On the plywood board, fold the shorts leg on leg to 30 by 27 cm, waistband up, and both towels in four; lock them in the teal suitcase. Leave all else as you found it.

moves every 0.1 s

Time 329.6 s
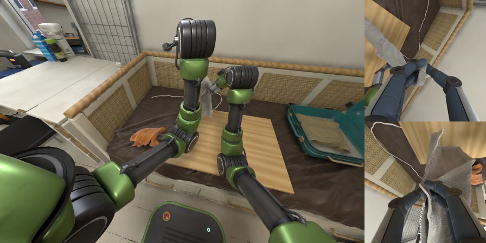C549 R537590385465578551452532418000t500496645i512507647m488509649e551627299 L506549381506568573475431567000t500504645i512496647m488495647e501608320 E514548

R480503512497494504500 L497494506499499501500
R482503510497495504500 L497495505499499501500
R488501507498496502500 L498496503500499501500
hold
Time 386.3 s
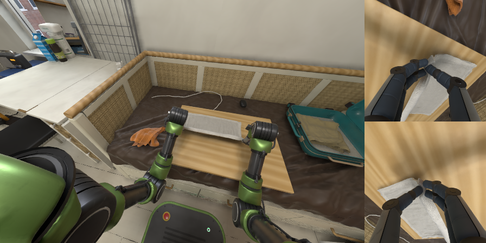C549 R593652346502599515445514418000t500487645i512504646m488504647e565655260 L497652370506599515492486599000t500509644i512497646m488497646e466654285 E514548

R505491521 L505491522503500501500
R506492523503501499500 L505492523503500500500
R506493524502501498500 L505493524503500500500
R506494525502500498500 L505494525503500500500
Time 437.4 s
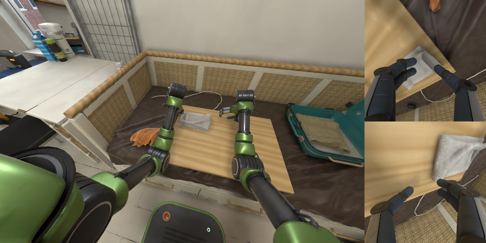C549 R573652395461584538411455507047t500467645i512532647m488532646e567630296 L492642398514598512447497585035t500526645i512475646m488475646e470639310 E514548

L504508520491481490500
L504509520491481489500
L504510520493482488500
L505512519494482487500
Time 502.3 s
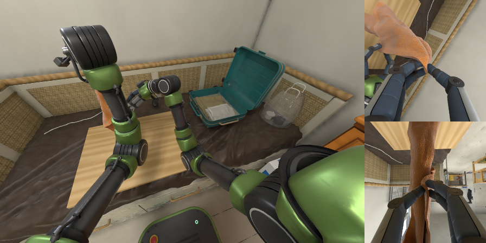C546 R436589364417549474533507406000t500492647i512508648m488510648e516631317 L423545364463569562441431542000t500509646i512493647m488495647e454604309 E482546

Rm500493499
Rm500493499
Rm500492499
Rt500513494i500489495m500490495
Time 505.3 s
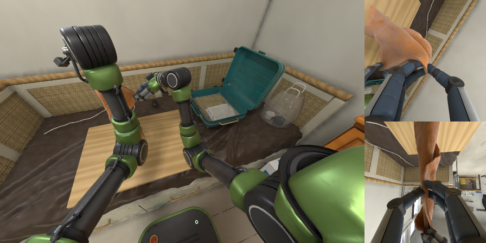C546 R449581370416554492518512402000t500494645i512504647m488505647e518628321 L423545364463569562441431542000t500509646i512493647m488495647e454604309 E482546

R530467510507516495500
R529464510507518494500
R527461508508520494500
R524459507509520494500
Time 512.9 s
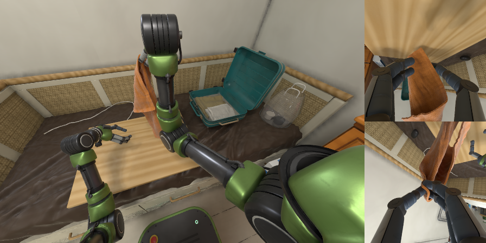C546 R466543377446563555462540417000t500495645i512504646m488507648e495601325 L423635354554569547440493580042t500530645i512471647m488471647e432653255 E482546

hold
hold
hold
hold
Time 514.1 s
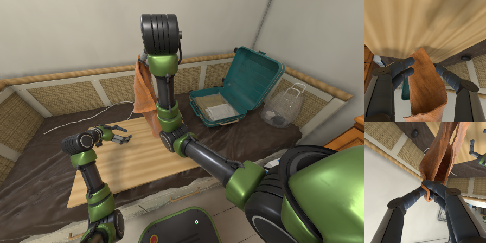C546 R466543377446563555462540417000t500495645i512504646m488507648e495601325 L423635355555569547440493580042t500530645i512471647m488471647e432653255 E482546

hold
hold
hold
hold
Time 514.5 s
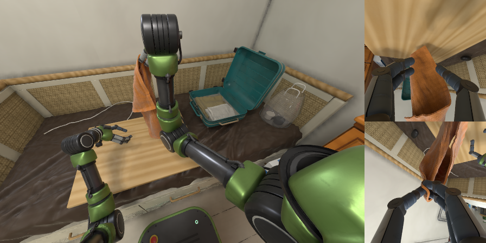C546 R466543377446563555462540417000t500495645i512504646m488507648e495601325 L423635355555569547440493580042t500530645i512471647m488471647e432653255 E482546

hold
hold
hold
hold
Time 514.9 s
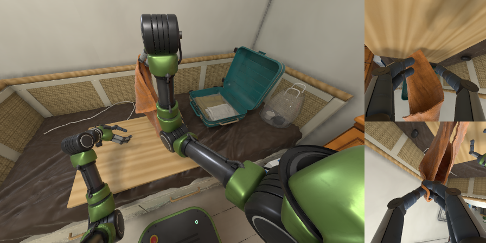C546 R466543377446563555462540417000t500495645i512504646m488507648e495601325 L423635355555569547440493580042t500530645i512471647m488471647e432653255 E482546

hold
hold
hold
hold
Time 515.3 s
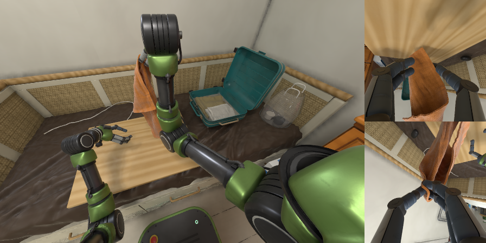C546 R466543377446563555462540417000t500495645i512504646m488507648e495601325 L423635355555569547440493580042t500530645i512471647m488471647e432653255 E482546

hold
hold
hold
hold
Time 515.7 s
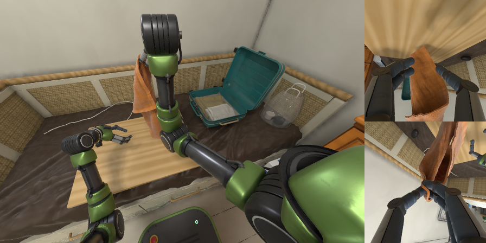C546 R466543377446563555462540417000t500495645i512504646m488507648e495601325 L423635355555569547440493580042t500530645i512471647m488471647e432653255 E482546

hold
hold
hold
hold
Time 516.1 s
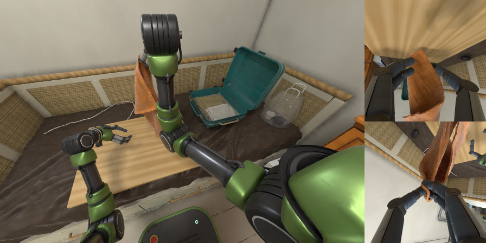C546 R466543377446563555462540417000t500495645i512504646m488507648e495601325 L423635355555569547440493580042t500530645i512471647m488471647e432653255 E482546

hold
hold
hold
hold
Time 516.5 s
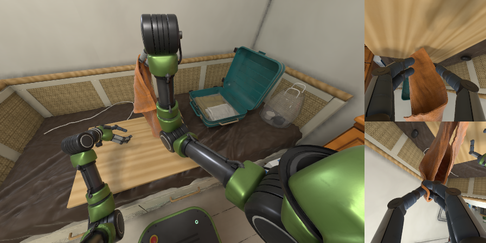C546 R466543377446563555462540417000t500495645i512504646m488507648e495601325 L423635355555569547440493580042t500530645i512471647m488471647e432653255 E482546

hold
hold
hold
hold
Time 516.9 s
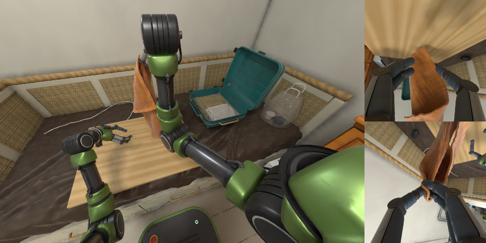C546 R466543377446563555462540417000t500495645i512504646m488507648e495601325 L423635355555569547440493580042t500530645i512471647m488471647e432653255 E482546

hold
hold
hold
hold
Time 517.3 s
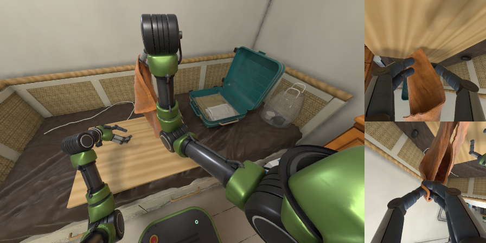C546 R466543377446563555462540417000t500495645i512504646m488507648e495601325 L423635355555569547440493580042t500530645i512471647m488471647e432653255 E482546

hold
hold
hold
hold
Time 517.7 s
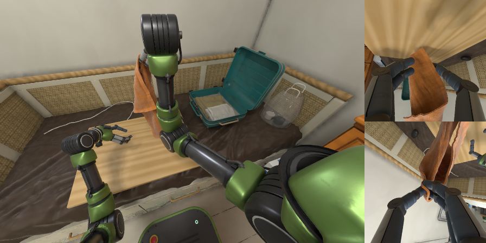C546 R466543377446563555462540417000t500495645i512504647m488507648e495601325 L423635355555569547440493580042t500530645i512471647m488471647e432653255 E482546

hold
hold
hold
hold
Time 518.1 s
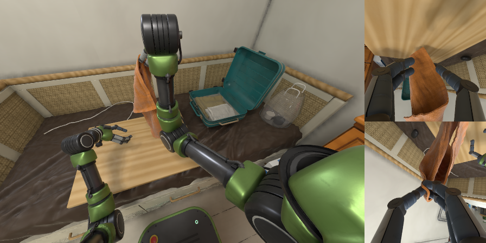C546 R466543377446563555462540417000t500495645i512504646m488507648e495601325 L423635355555569547440493580042t500530645i512471647m488471647e432653255 E482546

hold
hold
hold
hold
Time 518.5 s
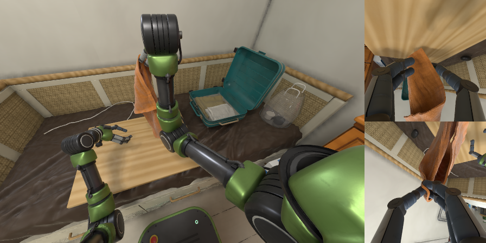C546 R466543377446563555462540417000t500495645i512504646m488507648e495601325 L423635355555569547440493580042t500530645i512471647m488471647e432653255 E482546

hold
hold
hold
hold
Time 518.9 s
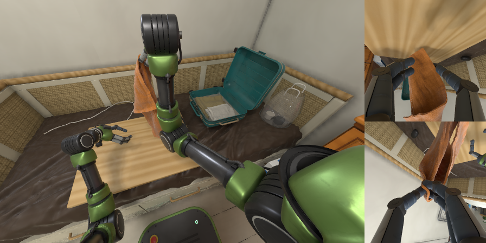C546 R466543377446563555462540417000t500495645i512504646m488507648e495601325 L423635355555569547440493580042t500530645i512471647m488471647e432653255 E482546

hold
hold
hold
hold
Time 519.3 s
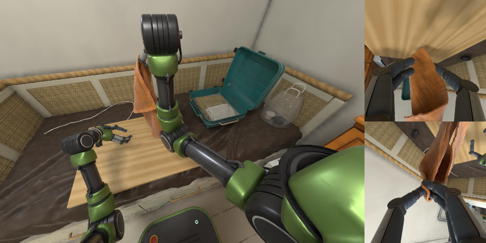C546 R466543377446563555462540417000t500495645i512504646m488507648e495601325 L423635355555569547440493580042t500530645i512471647m488471647e432653255 E482546

hold
hold
hold
hold
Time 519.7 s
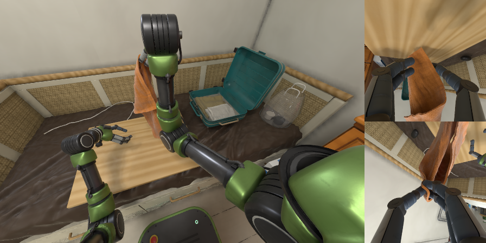C546 R466543377446563555462540417000t500495645i512504646m488507648e495601325 L423635355555569547440493580042t500530645i512471647m488471647e432653255 E482546

hold
hold
hold
hold
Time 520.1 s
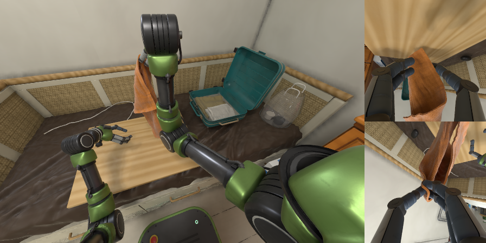C546 R466543377446563555462540417000t500495645i512504647m488507648e495601325 L423635355555569547440493580042t500530645i512471647m488471647e432653255 E482546

hold
hold
hold
hold
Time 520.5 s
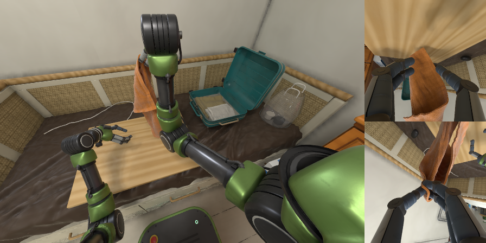C546 R466543377446563555462540417000t500495645i512504646m488507648e495601325 L423635355555569547440493580042t500530645i512471647m488471647e432653255 E482546

hold
hold
hold
hold
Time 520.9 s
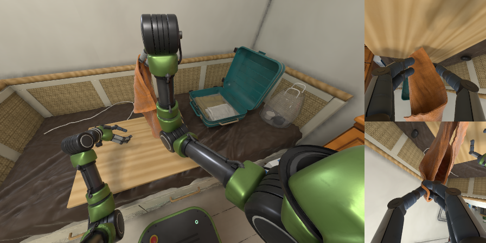C546 R466543377446563555462540417000t500495645i512504646m488507648e495601325 L423635355555569547440493580042t500530645i512471647m488471647e432653255 E482546

hold
hold
hold
hold
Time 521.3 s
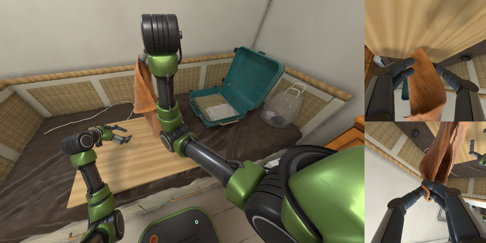C546 R466543377446563555462540417000t500495645i512504646m488507648e495601325 L423635355555569547440493580042t500530645i512471647m488471647e432653255 E482546

hold
hold
hold
hold
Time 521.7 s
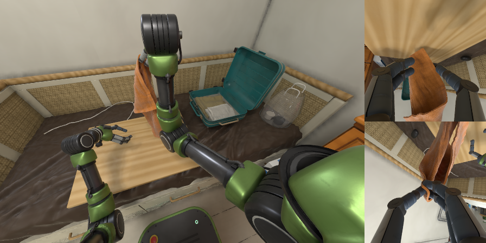C546 R466543377446563555462540417000t500495645i512504646m488507648e495601325 L423635355555569547440493580042t500530645i512471647m488471647e432653255 E482546

hold
hold
hold
hold
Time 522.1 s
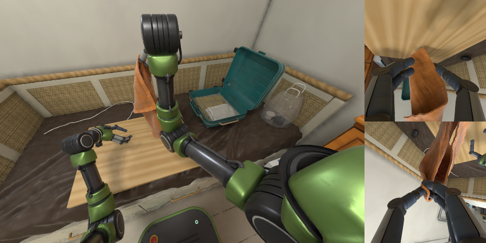C546 R466543377446563555462540417000t500495645i512504646m488507648e495601325 L423635355555569547440493580042t500530645i512471647m488471647e432653255 E482546

hold
hold
hold
hold
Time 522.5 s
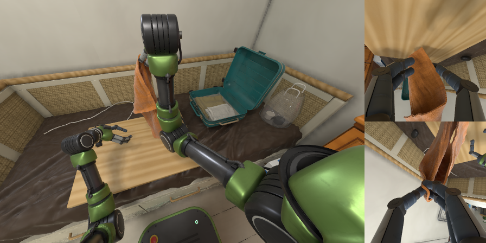C546 R466543377446563555462540417000t500495645i512504646m488507648e495601325 L423635355555569547440493580042t500530645i512471647m488471647e432653255 E482546

hold
hold
hold
hold
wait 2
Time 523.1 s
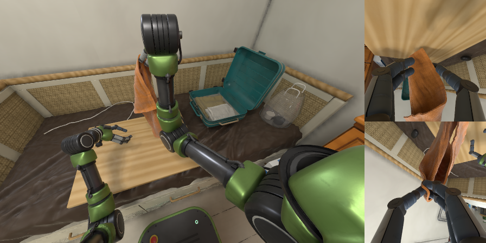C546 R466543377446563555462540417000t500495645i512504646m488507648e495601325 L423635355555569547440493580042t500530645i512471647m488471647e432653255 E482546

hold
hold
hold
hold
hold
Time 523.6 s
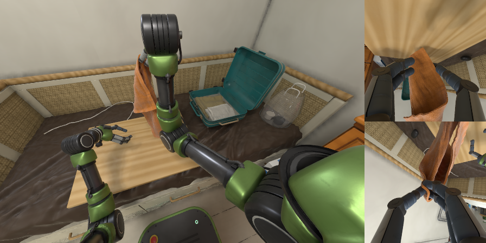C546 R466543377446563555462540417000t500495645i512504646m488507648e495601325 L423635355555569547440493580042t500530645i512471647m488471647e432653255 E482546

hold
hold
hold
hold
hold
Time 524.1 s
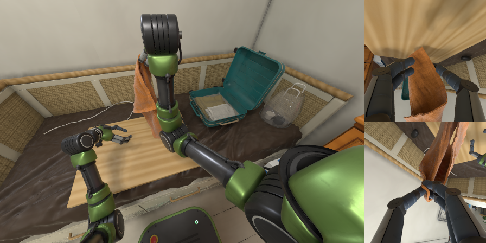C546 R466543377446563555462540417000t500495645i512504646m488507648e495601325 L423635355555569547440493580042t500530645i512471647m488471647e432653255 E482546

R501499499500498502500
R501499499500495503500 L500499500
R501499498501492504500 L500500501
R501499498501490504500
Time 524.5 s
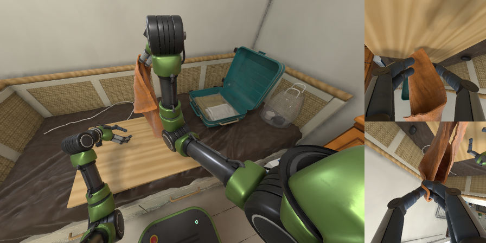C546 R466543377441561552466540415000t500495645i512504646m488507648e497601326 L423635355555569547440493580042t500530645i512471647m488471647e432653255 E482546

R502499497501489504500 L500501501
R502499497500488504500 L500500501
R502499497500487504500 L499501502
R502500497500486505500 L499501502500501500500
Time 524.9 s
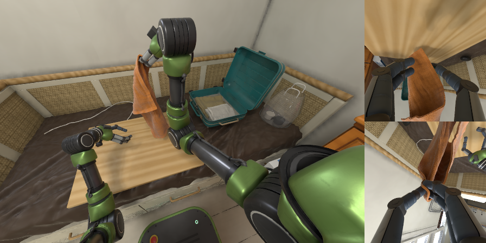C546 R466543376432558544475539411000t500495645i512504646m488507647e502603330 L423636355555569547440493580042t500530645i512471647m488471647e432653255 E482546

R502500497500486505500 L499501502
R502499497500485506500 L499501501
R501498497500485506500 L499501501
R501498497500484506500 L499501502
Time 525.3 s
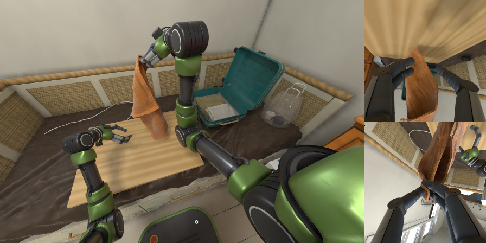C546 R466543375423555534486538408000t500495645i512504646m488507647e510605333 L422636356555569546441493580042t500530645i512471647m488471647e431653255 E482546

R501499496500484506500 L499501502
R501500497500483507500 L499501502
R501500496501482507500 L499501502
R501499497501482507500 L499501502
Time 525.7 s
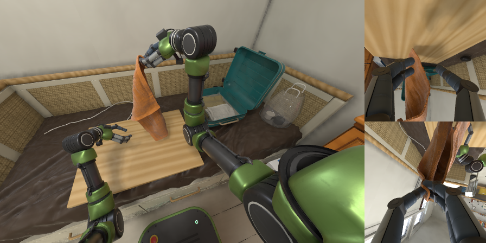C546 R465543374414548517503538407000t500495645i512504646m488507647e518607336 L422637357555569546441493580042t500530645i512471647m488471647e431653256 E482546

R501499497501482507500 L499501502
R501499497500482507500 L499502502500501500500
R501500497500482507500 L498502502
R501499497500482507500 L498502502
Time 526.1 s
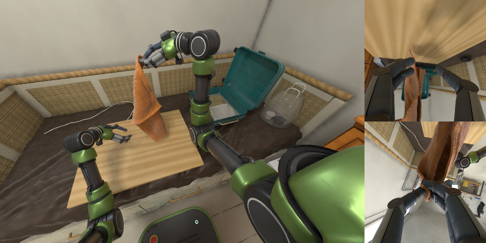C546 R465543373409542500518539410000t500495645i512504646m488507647e525609337 L421638358556569546442493581042t500530645i512471647m488471647e431653256 E482546

R501499497500482507500 L498501502
R500499497500482507500 L499501502
R500499497500482507500 L499501502
R500499497501483507500 L498501502
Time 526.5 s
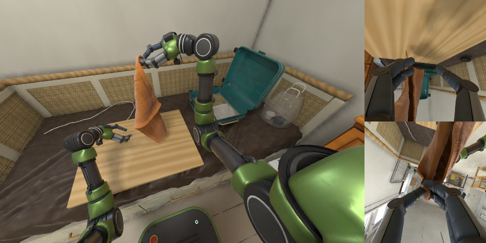C546 R465543372408536484531540414000t500495645i512504646m488507647e529611338 L421638358556569546442493581042t500530645i512471647m488471647e430652257 E482546

R500499497501483506500 L498501502
R500499497501483506500 L498501502501501500500
R499499497500484506500 L499501502
R499499497500485506500 L499501502
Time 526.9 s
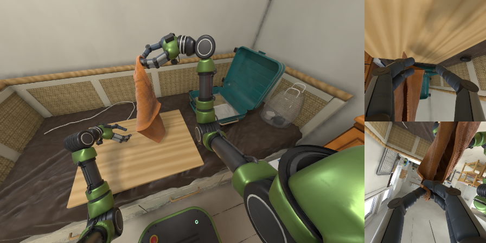C546 R465543371411530465545544422000t500496645i512504646m488507647e531611339 L420639359556569546442493581042t500530645i512471647m488471647e430652257 E482546

R500500497500485506500 L499501501
R500499497500486506500 L499501501
R500499497500486505500 L499501501
R499499497500487505500 L499501501
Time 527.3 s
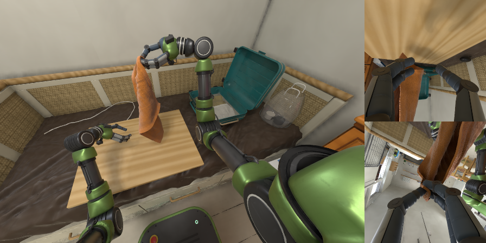C546 R465542370415525453553546429000t500496645i512504646m488507647e532610339 L420639360556569546443492582042t500530645i512471647m488471647e430652257 E482546

R499499497501488504500 L499501501
R499499497501489504500 L499500501
R500499497500490504500 L499500501
R500499498500491503500 L499500501
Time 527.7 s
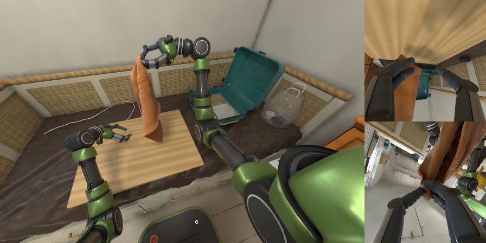C546 R464542369422521441560549437000t500496645i512504646m488507647e531608340 L419640361556569546443493582042t500530645i512471647m488471647e430652257 E482546

R500500499500494503500
R500499499
hold
hold
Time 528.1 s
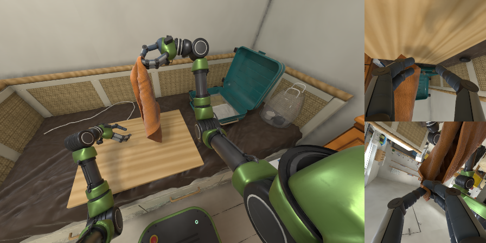C546 R464542369424519438562551440000t500496645i512504646m488506647e531608340 L419640361556569546443492582042t500530645i512471647m488471647e430652257 E482546

hold
hold
hold
hold
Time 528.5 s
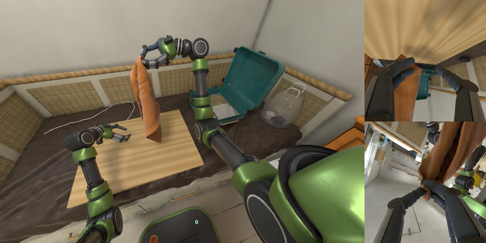C546 R464542369424519438562551440000t500496645i512504646m488506647e531608340 L419640361556569546443492581042t500530645i512471647m488471647e430652257 E482546

hold
hold
hold
hold
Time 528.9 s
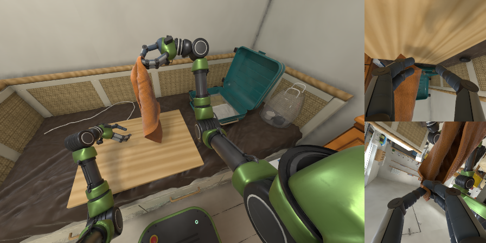C546 R464542369424519438562551440000t500496645i512504646m488506647e531608340 L419640361556569546443493581042t500530645i512471647m488471647e430652257 E482546

hold
hold
hold
hold
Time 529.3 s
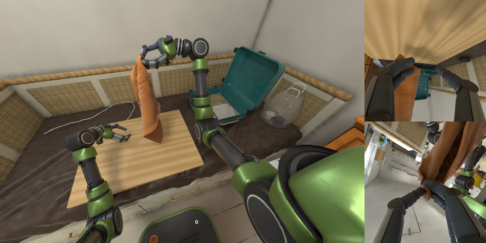C546 R464542369424519438562551440000t500496645i512504646m488506647e531608340 L419640361556569546443493581042t500530645i512471647m488471647e430652257 E482546

hold
hold
hold
hold
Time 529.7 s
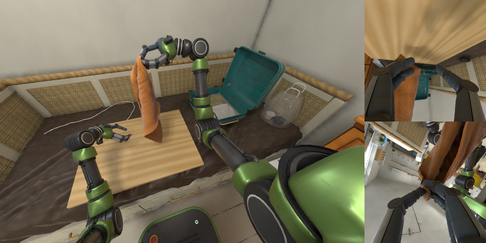C546 R464542369424519438562551440000t500496645i512504646m488506647e531608340 L419640361556569546443493581042t500530645i512471647m488471647e430652257 E482546

hold
hold
hold
hold
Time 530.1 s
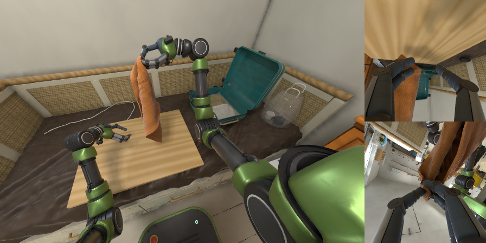C546 R464542369424519438562551440000t500496645i512504646m488506647e531608340 L419640361556569546443493581042t500530645i512471647m488471647e430652257 E482546

hold
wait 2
L506499493501497498500
L511499487502493497500
L517500480502489495500
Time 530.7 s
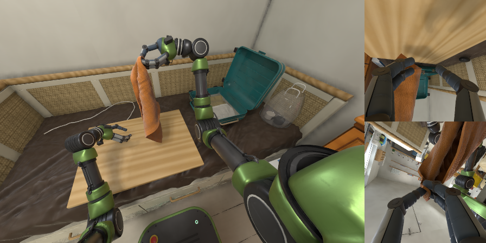C546 R464542369424519438562551440000t500496645i512504646m488506647e531608340 L420640359556568548440493580042t500530645i512471647m488471647e431653255 E482546

L521500477503486494500
L525499475504484493500
L528499475504482492500
L531499476505481492500
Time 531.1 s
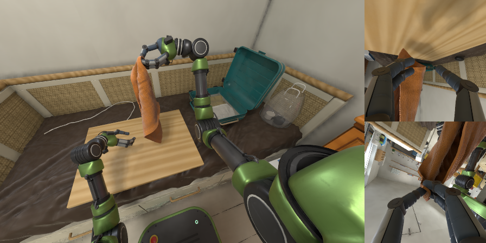C546 R464542369424519438562551440000t500496645i512504646m488506647e531608340 L428640353551562559427495568042t500530645i512471647m488471647e438658243 E482546

L533499477505481492500
L534499480506481493500
L535498482506481494500
L534498485506481495500
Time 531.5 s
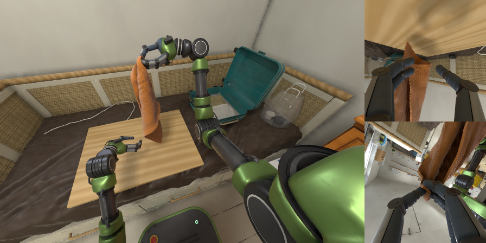C546 R464542369424519438562551440000t500496645i512504646m488506647e531608340 L438640346541554573414498551042t500530645i512471647m488471647e445660228 E482546

L532498488505482495500
L529498491505485496500
L525498494505487496500
L517499496
